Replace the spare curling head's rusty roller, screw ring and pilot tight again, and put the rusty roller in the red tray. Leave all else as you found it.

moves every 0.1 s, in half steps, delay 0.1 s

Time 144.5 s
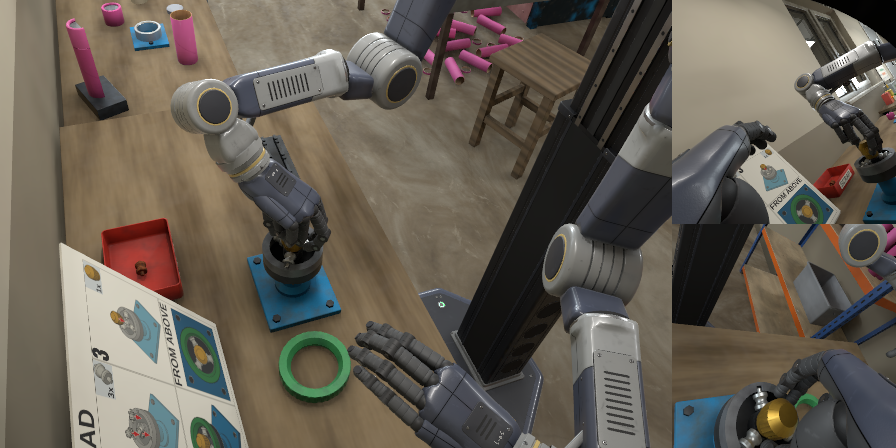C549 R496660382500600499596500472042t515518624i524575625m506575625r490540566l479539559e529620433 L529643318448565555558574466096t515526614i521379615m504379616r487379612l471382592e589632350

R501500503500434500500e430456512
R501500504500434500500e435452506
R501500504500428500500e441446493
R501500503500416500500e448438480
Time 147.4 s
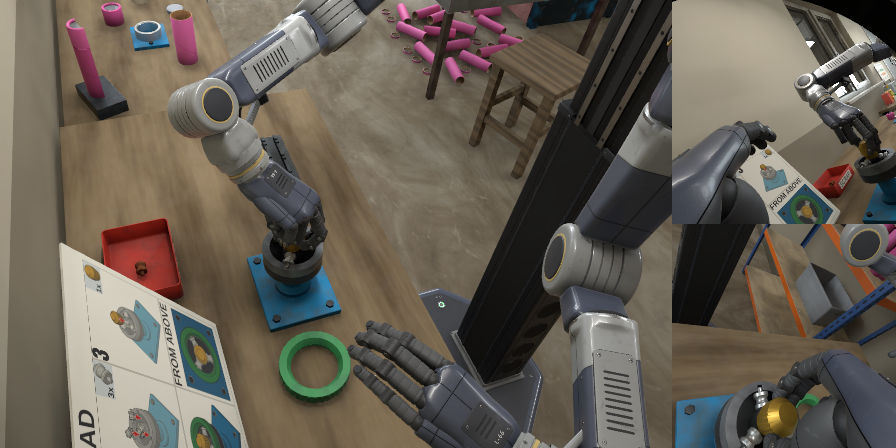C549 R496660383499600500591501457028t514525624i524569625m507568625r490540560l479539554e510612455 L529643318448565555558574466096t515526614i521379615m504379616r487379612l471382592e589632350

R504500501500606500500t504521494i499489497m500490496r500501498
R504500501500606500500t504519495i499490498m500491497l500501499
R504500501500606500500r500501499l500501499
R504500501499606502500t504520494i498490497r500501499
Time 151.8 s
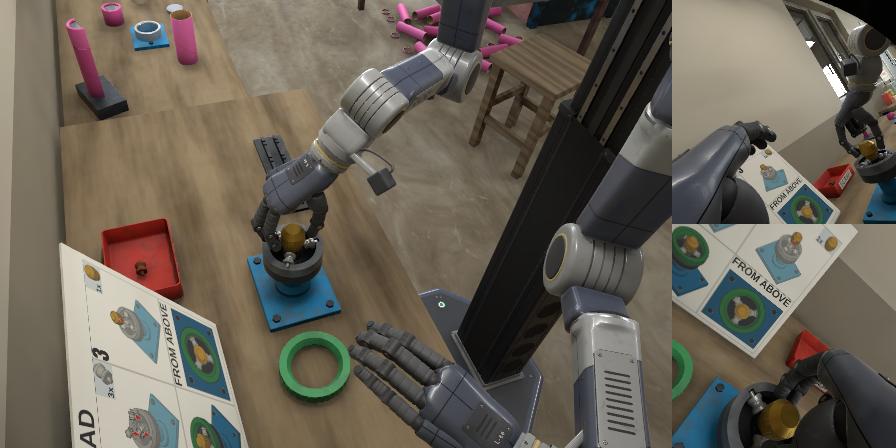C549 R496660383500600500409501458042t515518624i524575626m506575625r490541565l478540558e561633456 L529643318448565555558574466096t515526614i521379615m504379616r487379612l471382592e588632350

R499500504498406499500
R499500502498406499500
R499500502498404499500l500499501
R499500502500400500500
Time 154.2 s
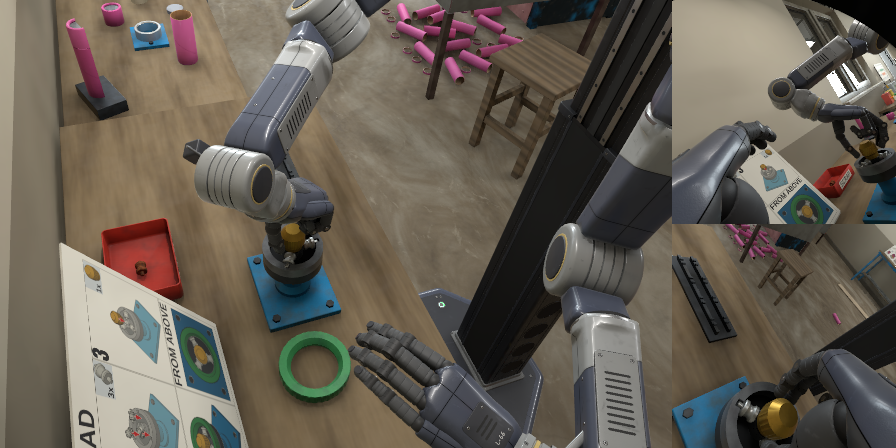C549 R496660383500600500563500578042t515518624i524575626m507576625r490541566l479539560e506599429 L529643318448565555558574466096t515526614i521379615m504379616r487379612l471382592e589632350

Rt500505500i500495500m500495500
Rm500490500
Rt500505500i500494500m500495500e492490497
Rt500504500i500494500m500495500
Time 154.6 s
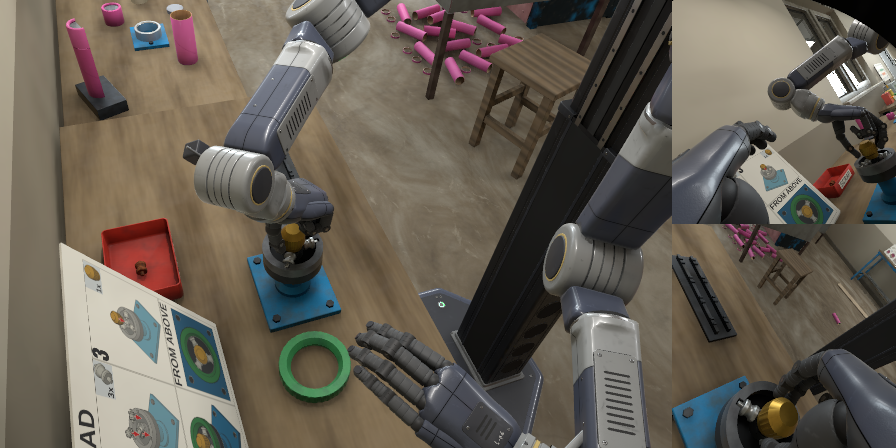C549 R496660382500600500563500577035t515521624i524572626m507571625r490541566l479539560e507599429 L529643318448565555558574466096t515526614i521379615m504379616r487379612l471382592e589632350

R499498502500502500500t501500500i500499500m499499500
Rt502515497i499492498m499491497r500500499l500500499e494490498
R501500503500506500500t503529491i498485496m499485494r500500497l501500497
R499500502500524500500t504535487i498482494m499482492e491492508
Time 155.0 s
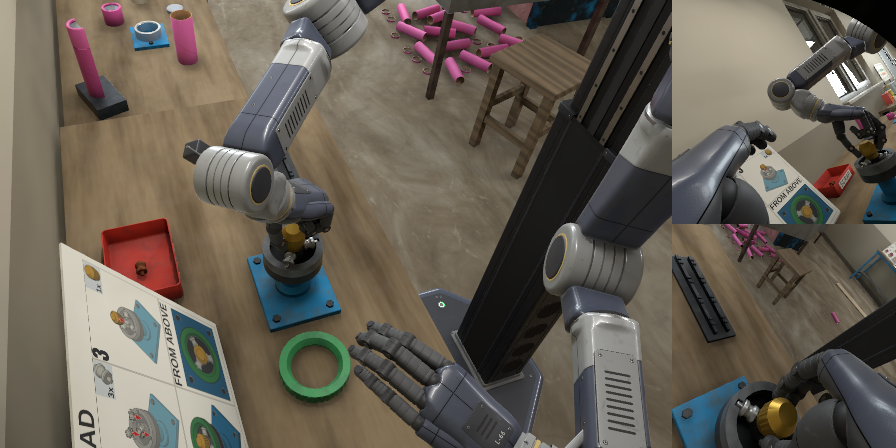C549 R496660382500600500564500577031t515523624i524570626m506569626r490541566l478539560e505597429 L529643318448565555558574466096t515526614i521379615m504379616r487379612l471382592e589632350

R501498503500548500500t504532488r500500497l501501497
R501498504500576500500i498482495r500500497l501501497
R501498503498596499500t504529490i498483495m500484494
R501498503498604499500t504527491i498484496r500500497l500500498e504540575
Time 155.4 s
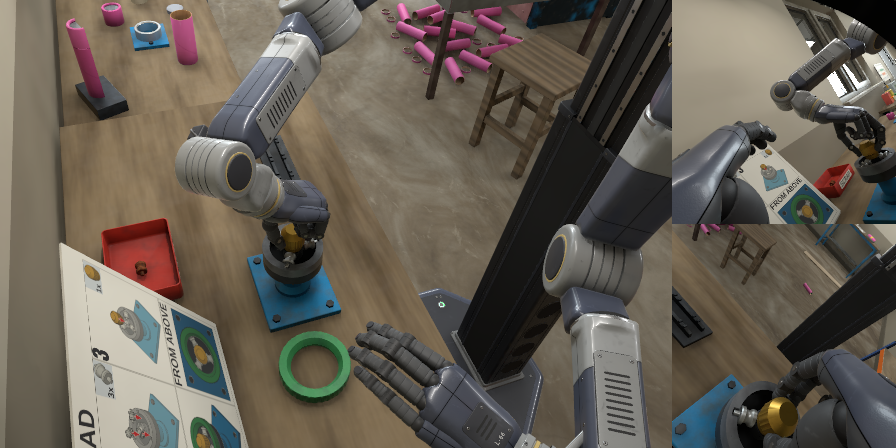C549 R496660382500600500586500551028t514525624i524569625m505568625r490540562l479540556e504598433 L529643318448565555558574466096t515526614i521379615m504379616r487379612l471382592e589632350

R503498503500606500500t503525492i498485496m500486495r500500497l500500498
R503500503500606500500t503523493i498486496m500487495l500500498
R501500503500606500500t502521494i498488497m500488496r500501497l500501498
R503498503500606500500t502519495i498489497m500489497
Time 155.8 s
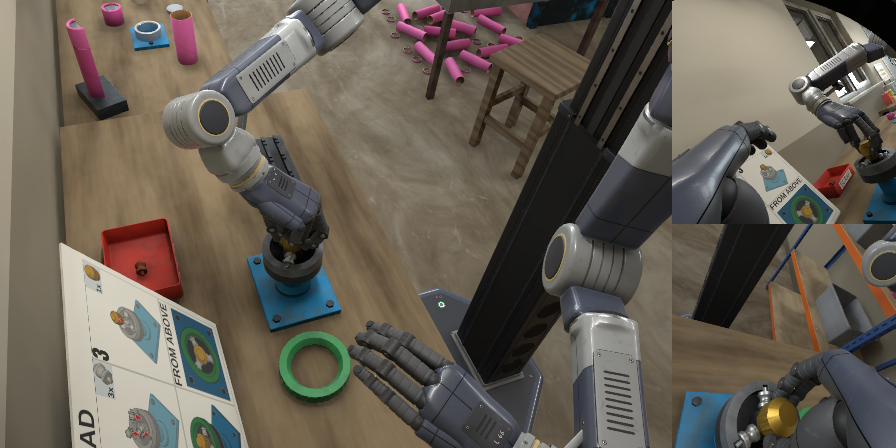C549 R496660382500600500597500474029t514525624i524569626m506568625r490540559l479540553e507609451 L529643318448565555558574466096t515526614i521379615m504379616r487379612l471382592e589632350

R503500503500606500500t502518495i498490497m499490497l500501499
R501500503500606500500t503518495r499501499l500501499
R502500501500606500500i499491498
R502500501500606500500t503519495i499489497m500489496r500501499
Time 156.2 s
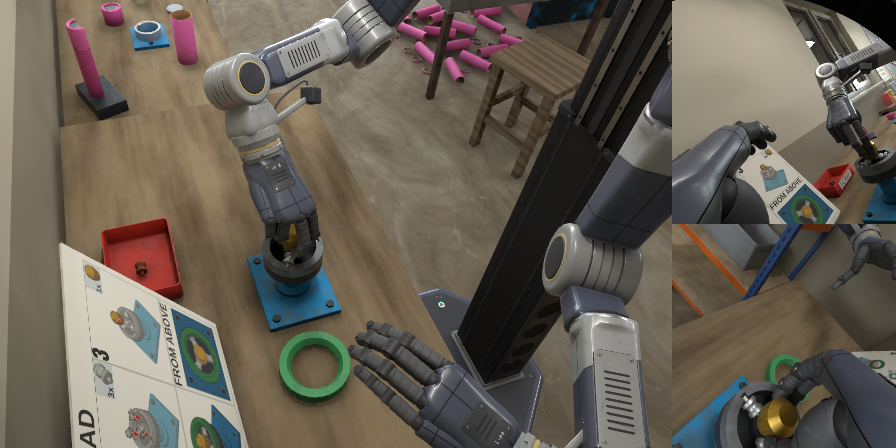C549 R496660383500600500549500413029t514524624i524569625m506568626r490541557l478541551e525623464 L529643318448565555558574466096t515526614i521379615m504379616r487379612l471382592e589632350

R504498501500604500500t503522494i499488497m500489496r500501499
R504500501500604500500t503523494i498488497m500488496
R504500501502604501500
R504498499502602501500r500501500
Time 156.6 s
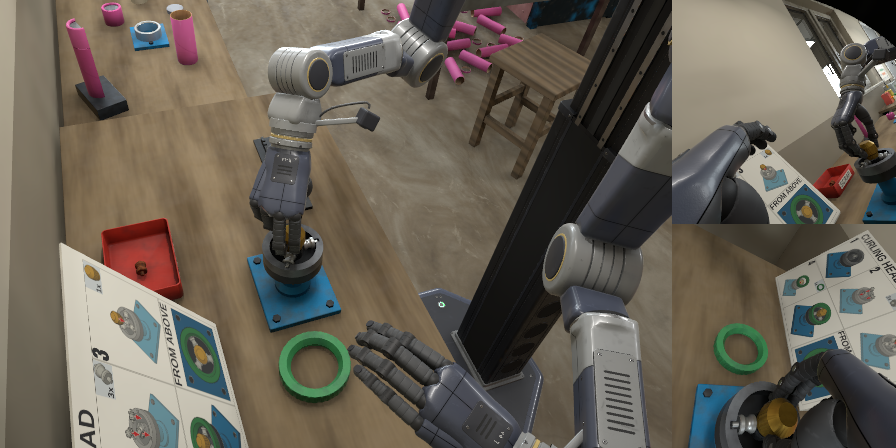C549 R496661383501600500472500404029t514524624i524568625m506567625r490542556l478542551e549631464 L529643318448565555558574466096t515526614i521379615m504379616r487379612l471382592e589632350

R503500499502598501500e530504485
R504500501502596501500t503521494i499489497m500489496
R504500499502596501500e470498475
R503500499502598501500t503519494i499490497m500490496
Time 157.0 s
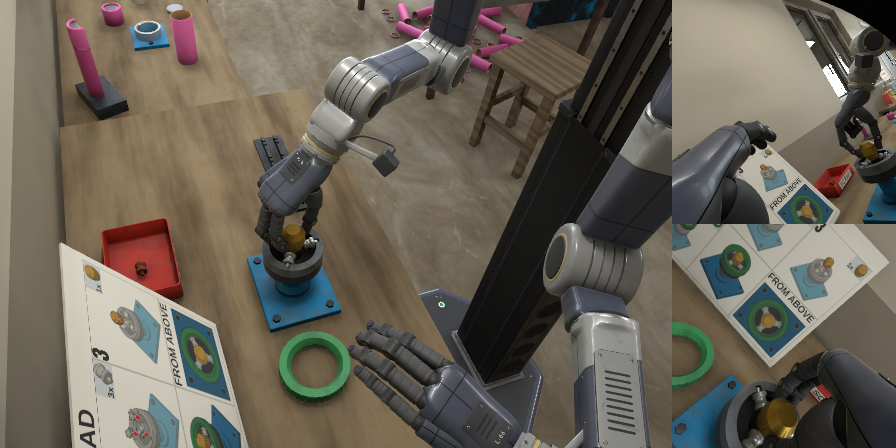C549 R496660383501600500414501449029t514524624i524568626m506567626r490543556l478542551e556632461 L529643318448565555558574466096t515526614i521379615m504379616r487379612l471382592e589632350

R503500499502602501500t503519495
R503500499502606501500
R503500499502606501500t504523494i498490498
R503498499502584501500t504525493i498489497m499489496
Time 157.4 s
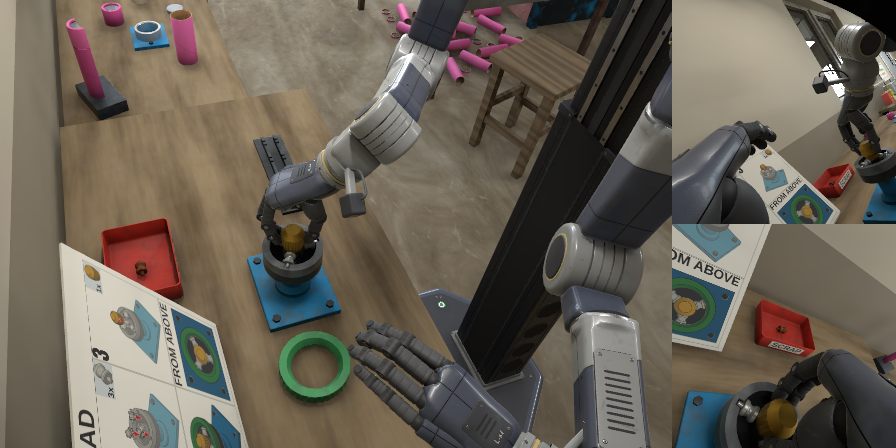C549 R496661383500600499403500523029t514523624i524567625m507567625r490543556l478542551e544630450 L529643318448565555558574466096t515526614i521379615m504379616r487379612l471382592e588632350

R503498499503554499500
R503498499501536498500
R500498500500532500500t505524493
R501498498500530500500e508492463
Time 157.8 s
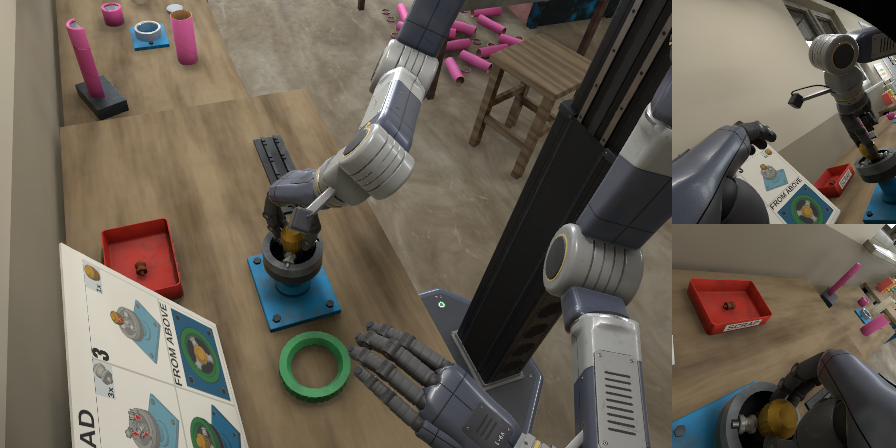C549 R496661383499600500424500565029t513524624i524568625m506567625r490543556l478542551e538626439 L529643318448565555558574466096t515526614i521379615m504379616r487379612l471382592e589632350

R501496498501530498500e535496453
R501496498501532498500t506523494e548492444
R501498498500538500500e550484439
R500498500500542500500e546476433
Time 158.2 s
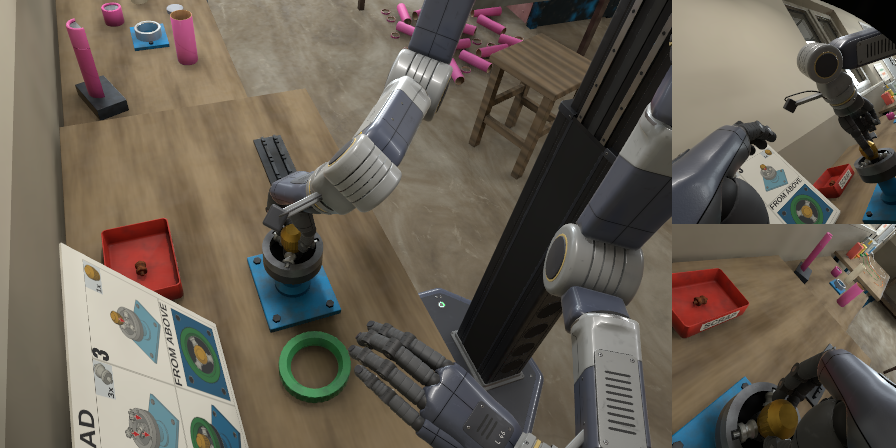C549 R496661383500600500442500581029t513523624i524567625m506567625r490543556l478542551e544625430 L529643318448565555558574466096t515526614i521379615m504379616r487379612l471382592e589632350

R501498498500536500500t506522494i499491497m500490496e532476443
R503498499503518499500
hold
R501498498500500500500t506523493i498490497
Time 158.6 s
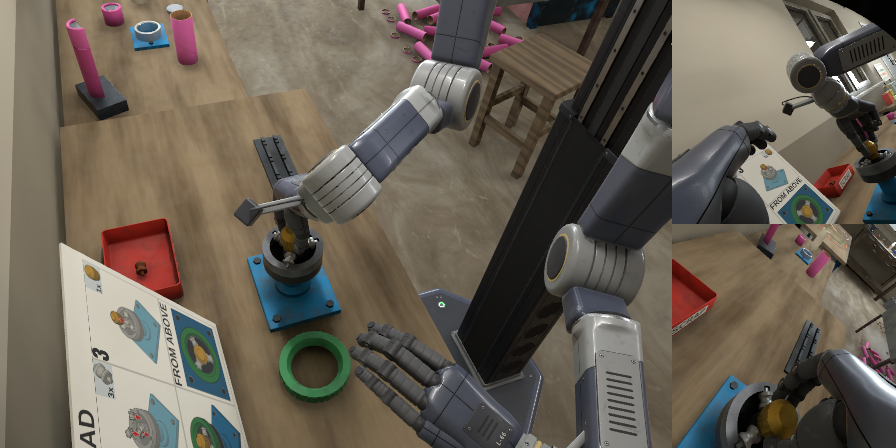C549 R496661383500600500463500593029t514523624i524568625m506567625r490543556l478542551e551621421 L529643318448565555558574466096t515526614i521379615m504379616r487379612l471382592e589632350

Rt506525492i498489497m500489496
hold
Rt503514497i499494499m500494498
Rt500501500i500499500m500499500
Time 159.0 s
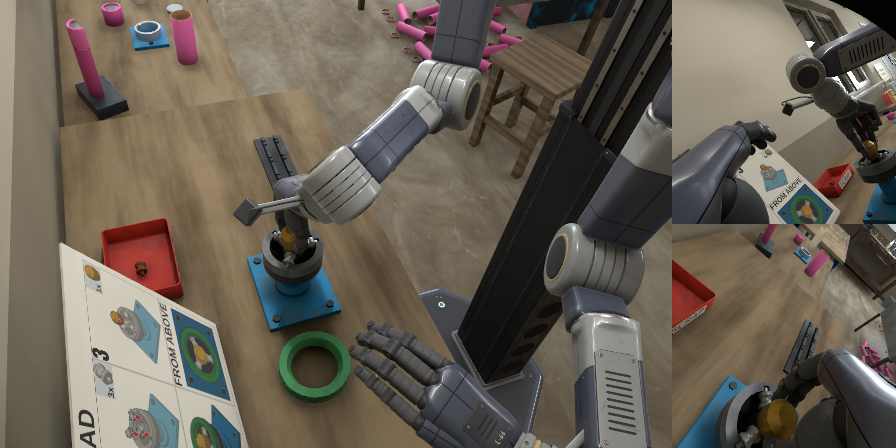C549 R496661383499600500464500593030t514523624i523568625m506567625r490543556l478542551e551621420 L529643318448565555558574466096t515526614i521379615m504379616r487379612l471382592e589632350

Rt500498500i500501500m500501500
R501498498501496498500t500497500i500502500m500503500
R503498499501486498500t501497500i500504500m500504500
R504498499501468498500t501496500i500506500m500507500r500499502l500499501
R504500499500444500500t501497500r500497503l500499503
